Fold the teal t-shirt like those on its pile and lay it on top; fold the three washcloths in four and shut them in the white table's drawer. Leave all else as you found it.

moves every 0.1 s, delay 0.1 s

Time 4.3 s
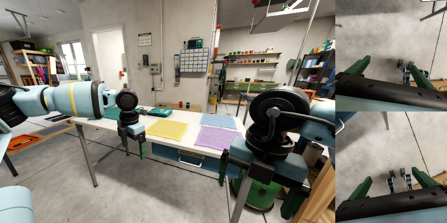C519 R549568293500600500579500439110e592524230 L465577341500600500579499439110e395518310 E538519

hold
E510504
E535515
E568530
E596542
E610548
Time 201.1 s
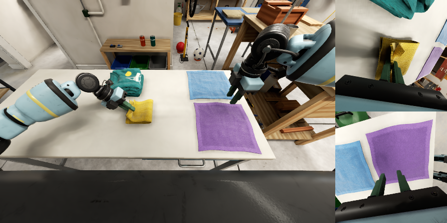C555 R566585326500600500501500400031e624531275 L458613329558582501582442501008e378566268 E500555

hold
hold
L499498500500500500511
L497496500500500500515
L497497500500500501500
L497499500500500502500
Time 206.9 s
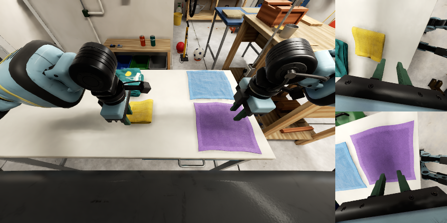C555 R563585306500600506501506400031e632532267 L466586301500600507501507400032e391545285 E500555

B500497500
B500493500
B500487500
B500482500
B499477500
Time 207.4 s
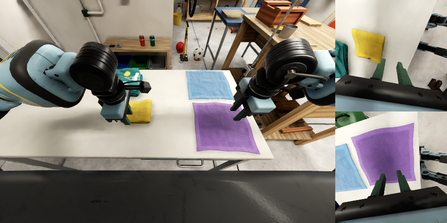C555 R564585306500600506501506400031e632532267 L466586301500600507501507400032e391545285 E500555

B499473500
B499470500
B499467500
B500465500
B500464500
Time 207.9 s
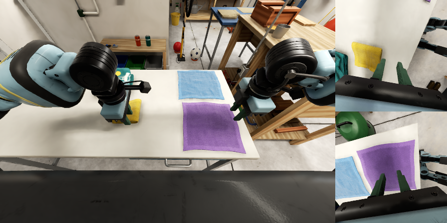C555 R563585306500600506501506400031e632532267 L466586301500600507501507400032e391545285 E500555

B499464501
B499465501
R499499499501500500500 B499467500
B499469500
B500472500
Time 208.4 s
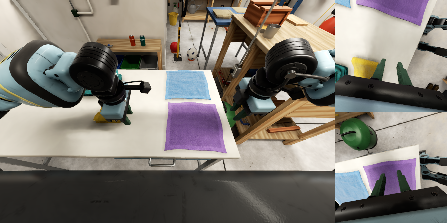C555 R563585306500600507501507400031e631532267 L466586301500600507501507400032e390545285 E500555

B500475500
B499479500
B499484500
B500490500
R499500500 B500495500
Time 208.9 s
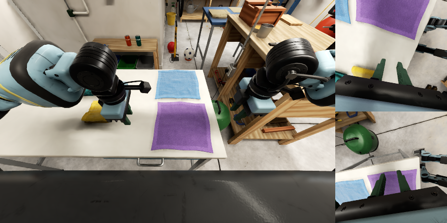C555 R563585306500600507501507400031e631532266 L466586301500600507501507400032e390545285 E500555

hold
hold
hold
hold
R500501500 L501501500
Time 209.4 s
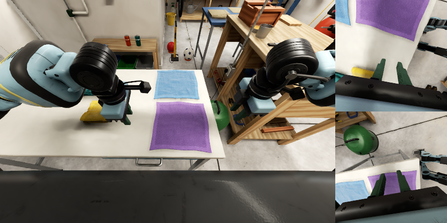C555 R563585306500600507501507400031e632532266 L466586301500600507501507400032e391545285 E500555

R496505496 L504505497
R491511490 L508511493500501500500
R486518485500501500500 L513518490
R483523481500502500500 L517524487500501500500
R482525480 L518526485
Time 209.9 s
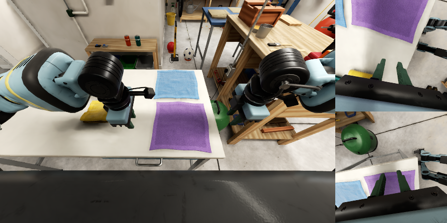C555 R560589302500600507500507400031e631534268 L469590298500600507500507400032e393548286 E500555

R481525480500501500500 L518525485500502500500
R480525479500501500500 L518525486
R480525479500501501500 L518525486500501500500
R481525479500502501500e486512514 L519525486500501500500
R482524480 L518524486501502500500
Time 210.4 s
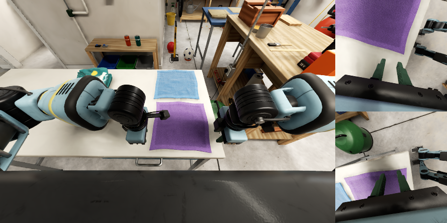C555 R549603291500600507498507400031e625541275 L480604290500600507498507400032e402557289 E500555

R485519484 L514520488
R489514488500501500500 L510514492
R495507494 L506507496
hold
R500500500
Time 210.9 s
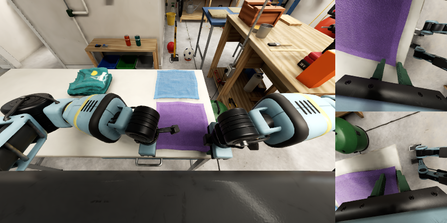C555 R542613283500600507495507400031e618546280 L487613284500600508496508400032e410563291 E500555

hold
hold
hold
R500507501 L500507501
R500513501 L500513502
R500512501 L499512501
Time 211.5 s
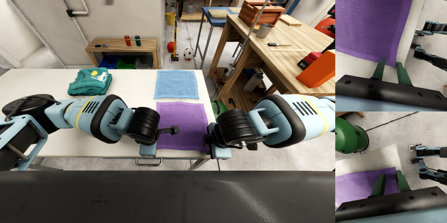C555 R542615283500600507495507400031e618547280 L487616285500600508496508400032e410564291 E500555

R500507501 L500507500
R500503500 L500504500
hold
R500502500
hold
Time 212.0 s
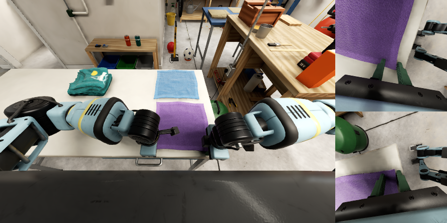C555 R542617284500600507495507400031e618549280 L486618285500600508496508400032e409565290 E500555

hold
R500502500
R500503500
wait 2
R501503501500500500494 L500503501500501500494
R501503502501500500490 L500503502501501500490
R500503502501500500500 L500503503502500500500
R500503502501500500493 L500503503502500500493
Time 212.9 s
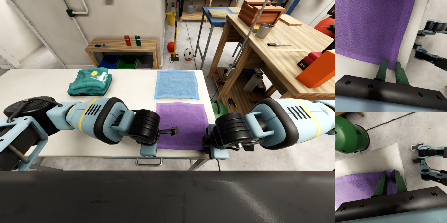C555 R542617284500600509495509401021e618549280 L487618285500600509495509400022e409565290 E500555

R500503503502500500500 L500503503503500499500
R501503502503500499496 L500502503503500499495
R501503502503500499500 L500503503504500500500e500497501
R501503502504500500496 L500502503505500500497
R501503503506500500500 L500502503506500500500
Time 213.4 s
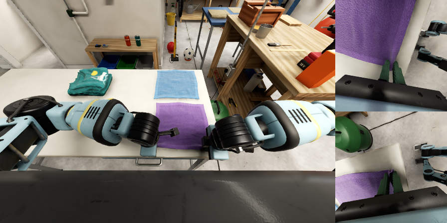C555 R542617286501599515496515401006e618550281 L487618287501599515496515401006e409565290 E500555

R501503503507500499500 L500502503507500500500
R501503503505500499500 L500502503505500500500
L500502503503500500500
hold
hold
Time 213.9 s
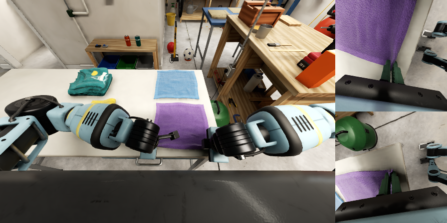C555 R542617286501597522496522403005e618551281 L487618287501597523495523403006e410565291 E500555

hold
R501499505497500500500 L500499505497499500500
R501494507493500500500 L500494507493499501500
R501485510489500500500e502483501 L500485509489500501500
R501477512487500501500e501479501 L501478511486500500500
R500473514488500501500 L501474514487500500500
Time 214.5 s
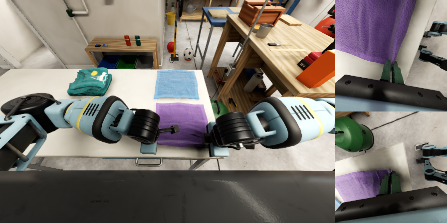C555 R543614288501599512496512401005e618547280 L487615289500599513496513401006e409562291 E500555

R501474517490500501500 L501474516489500501500
R501477520491500500500 L501476520491500501500
R501480522491500500500 L501479522491500500500
R501483525491500500500 L501482525492500500500
R501486528492500500500 L501486527492500501500
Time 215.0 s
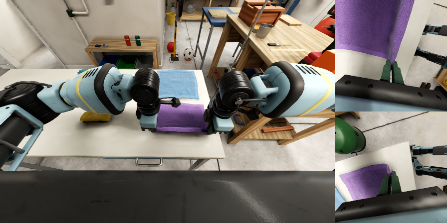C555 R543601298500600492496492400005e617539282 L487601299500600492496492400006e411555293 E500555

R502490529492500500500 L502490529492500501500
R502494530491500500500 L501494530492500500500
R502501530491500500500 L501500530491500500500e515492505
R501507529491500501500 L501506529491500500500e518488506
R502511528491500501500 L501511529491500501500e523493506
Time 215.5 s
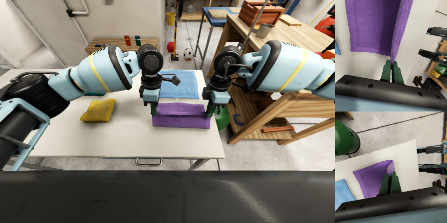C555 R544596314499597476496476403005e610538287 L488597315499597476496476403006e418551296 E500555

R502515527491500500500 L501514528491500501500e527501505
R502518526492500500500 L501516526492500500500e528505503
R501518525493500500500 L501519525493500500500e531506502
R501521523493500500500 L501522523494500501500
R502523520494501500500 L501523521494499501500
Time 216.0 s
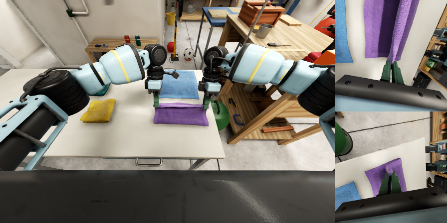C555 R544604329498591460497460409005e597544294 L488605330499591460495460409006e433551299 E500555

R502520515496501500500 L500520516496499500500
R501515510498500500500 L500516510498500500500
R500508505 L500508505
R500502502500500499500 L500502502500500501500
hold
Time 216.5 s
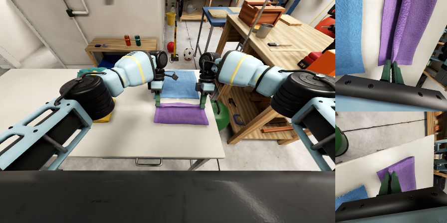C555 R544613336497588453496453412005e586550297 L489614337499588453496453412006e449554298 E500555

hold
R500498500501500500511 L500499500501500500510
R500497500502500500515 L500497500503500500514
R500498501504500500500 L500498501505500500500
R500500502506500500500 L499500502506500500500
